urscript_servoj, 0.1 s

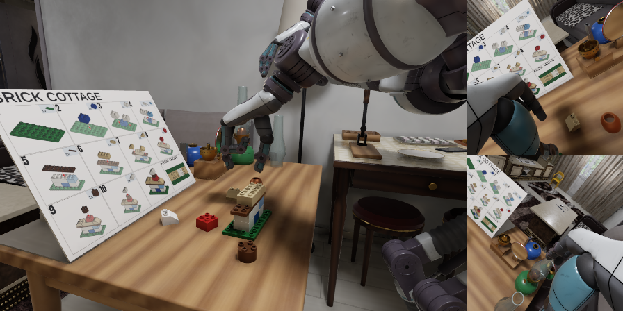R joints 135 60 -61 133 82 -102 69, 578 -197 1095, 0 0 -100, 100 0 0, 119, tips 21 -14 152, 30 130 154, 6 130 155. L joints 147 59 -112 125 62 -60 64, 698 187 866, 0 0 -100, -98 20 0, 29, tips 21 -24 153, 22 -92 155, 9 -54 91. Torso joints 269. Camera 673 792 1024, 8 -97 -23, -100 -8 1
servoj([2.3607, 1.0416, -1.0703, 2.3196, 1.4328, -1.7844, 1.2002]) # right
rq_move(0) # right
set_thumb([0.021, -0.014, 0.152]) # right
set_index([0.030, 0.130, 0.154]) # right
set_middle([0.006, 0.130, 0.155]) # right
servoj([2.5588, 1.0354, -1.9533, 2.1873, 1.0864, -1.0471, 1.1148]) # left
rq_move(194) # left
set_thumb([0.021, -0.024, 0.153]) # left
set_index([0.022, -0.092, 0.155]) # left
set_middle([0.009, -0.054, 0.091]) # left
set_torso([0.269])

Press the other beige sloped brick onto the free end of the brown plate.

servoj([2.3622, 1.0407, -1.0692, 2.3212, 1.4345, -1.7853, 1.2028]) # right
servoj([2.5213, 0.9277, -1.9614, 2.1378, 1.0288, -1.0556, 1.2316]) # left
rq_move(195) # left
set_index([0.021, -0.092, 0.155]) # left
set_middle([0.009, -0.054, 0.093]) # left
